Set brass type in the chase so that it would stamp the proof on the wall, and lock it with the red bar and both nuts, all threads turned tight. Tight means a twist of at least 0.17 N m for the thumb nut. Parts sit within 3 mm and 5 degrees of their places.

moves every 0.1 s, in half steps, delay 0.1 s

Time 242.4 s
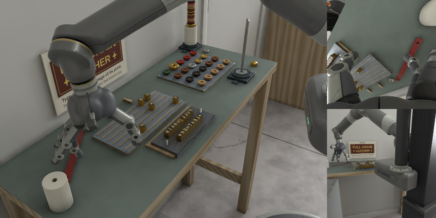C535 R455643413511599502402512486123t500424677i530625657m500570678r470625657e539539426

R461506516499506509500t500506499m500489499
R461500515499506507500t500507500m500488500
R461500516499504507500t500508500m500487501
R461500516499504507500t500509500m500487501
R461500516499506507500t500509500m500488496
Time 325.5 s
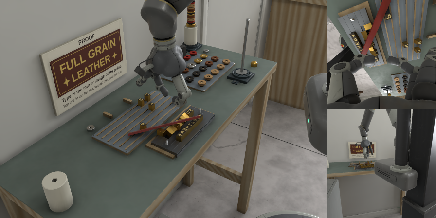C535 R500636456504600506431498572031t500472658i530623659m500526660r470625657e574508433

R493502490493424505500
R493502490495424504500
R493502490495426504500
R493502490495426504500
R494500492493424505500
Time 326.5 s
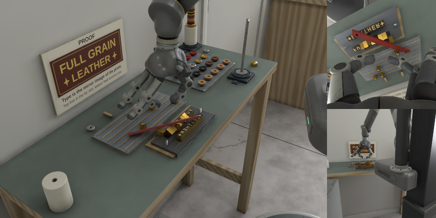C535 R496637449495599491421491440031t500472658i530623659m500526660r470625657e577508445

R492510492484424504500
R492514492482424503500
R492518492480426500500
R493520494480430498500
R491520493476434495500
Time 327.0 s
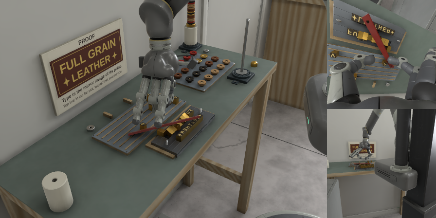C535 R494640447505597475479476405031t500472658i530623659m500526660r470625657e568515458

R493516494480450493500
R495512498489468494500e468532516
R498504496495484498500
hold
R501500502
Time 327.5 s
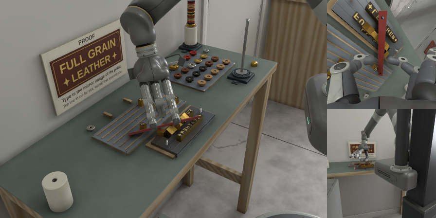C535 R493643445519592467511464407031t500472658i530623659m500526660r470625657e561523463

hold
hold
R502512495
R506528489499498498500
R506532489
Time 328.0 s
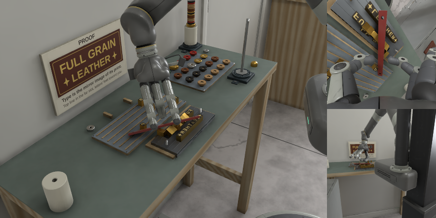C535 R494645445519592467511464407031t500472658i530623659m500526660r470625657e560524464

R504526490
R505518491
R504512494
R501508497
R500506500
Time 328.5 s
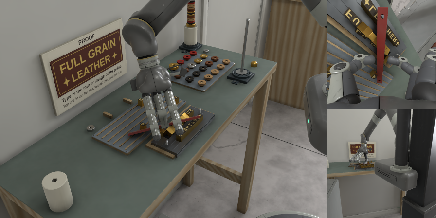C535 R495651443520592466511464407031t500472658i530623659m500526660r470625657e558526464

hold
hold
Rt500505500i500502498m500497500
R502500499t500507500m500495500
Rm500495500
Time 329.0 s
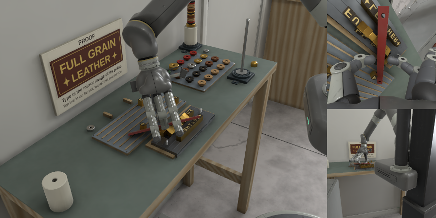C535 R495652443520592466511464407026t500475658i530622659m500524660r470625657e558526464

Rm500495500
Rt500502500m500495500
Rt500497500m500495500
Rm500495500
Rm500495500
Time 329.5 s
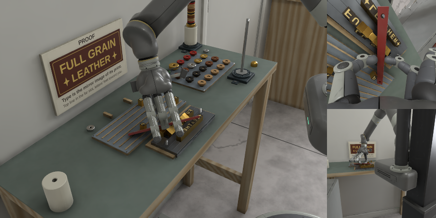C535 R495652443520592466511464407017t500476658i530622659m500517660r470625657e558526464

Rt500501499m500499499
Rt500504499i500501499m500497498r500496503
Rt500505498i500496503m500496497r500493506
Ri500493505r500492506
Rt500503499i500494505m500496498r500492506
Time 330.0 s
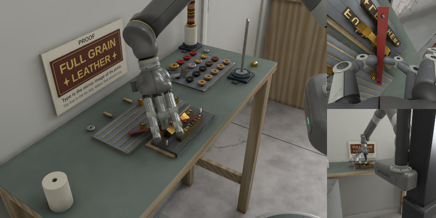C535 R495652442520592467511464407012t500479657i530615665m500515659r470619662e558526464

R500496500i500497502m500496499r500492506
R499492498r500492505
R501488497t500503499i500499500r500492505
R500484496i500496502r500492505
R500480496t500504498i500494504r500494504
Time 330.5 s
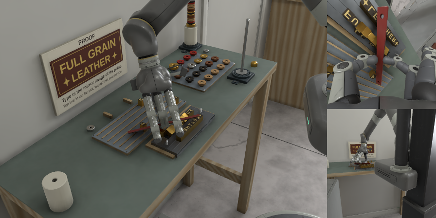C535 R495649442520592467511464407011t500479658i530610668m500513659r470607670e559524463

R501478497i500493504r500494504
R501484497
hold
Ri500496502r500498501
hold
hold
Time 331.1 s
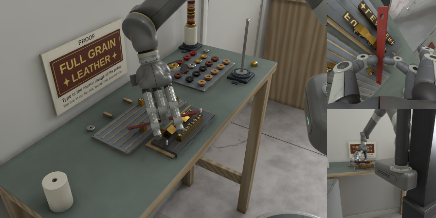C535 R495646441520592466511464407011t500479658i530601673m500513659r470600674e560523463

R501488502
R500476500
R496476491501496502500
R491486480502492504500
R481492456508484508500
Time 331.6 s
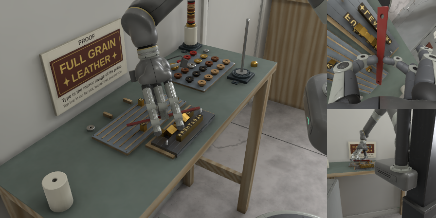C535 R494642439520593468514465408011t500479658i530600674m500513659r470600674e562521461

R472492429513476514500
R468494414516472517500
R469500411515470515500
R469504416515470515500
R467506416516470517500
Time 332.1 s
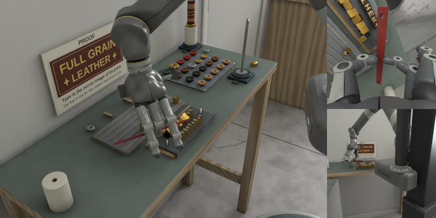C535 R486642418513598484542480411011t500479658i530600674m500513659r470600674e558520448

R468512414516470517500
R470522413513470516500
R469528416510478513500
R468532418506486508500
R468536420502494506500
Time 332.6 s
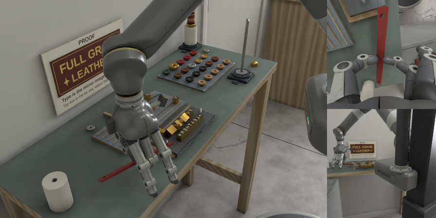C535 R477648395503600498563496422011t500479658i530600674m500513659r470600674e550525433

R469540426m500498500
R477532447
R487520469
R495506487
hold
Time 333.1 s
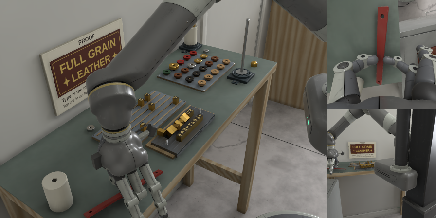C535 R472655382502600498563497422012t500479658i530600674m500514660r470600674e543533426

R501500502
hold
hold
R500504500
R500512500
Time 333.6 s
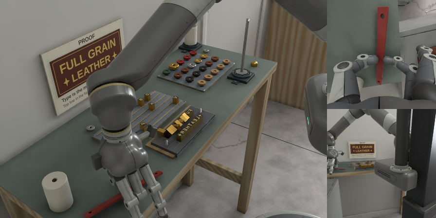C535 R472656382501600498563497422012t500479658i530600674m500514660r470600674e543533426

R500514500
R501510502
R501506502
R500504500
R500502500
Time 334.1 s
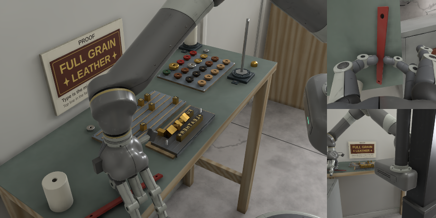C535 R472658382502600498563497422012t500479658i530600674m500514660r470600674e542535426

hold
hold
R500500500t500502499m500498500
Rt500501500m500499500
Rt500499500m500501500
Rt500497500m500503500
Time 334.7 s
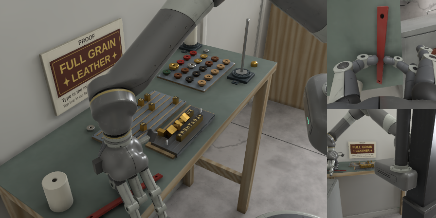C535 R472658382501600498563497422013t500479658i530600674m500515660r470600674e542535426

Rt500496500m500504500
Rt500493500i500504498m500508500r500504498
Ri500514491m500509500r500514491
Ri500516490r500516490
Ri500516489r500516489
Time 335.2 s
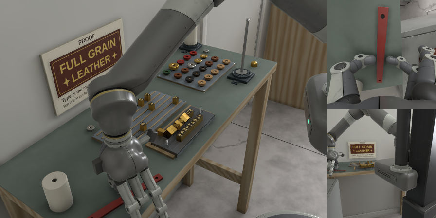C535 R472659382502600498563497422029t500472658i530611667m500524660r470611667e542535426

Ri500512491r500512491
Ri500508493r500508493
Ri500505496r500505496
R500498500
R500490500i500501499r500501499
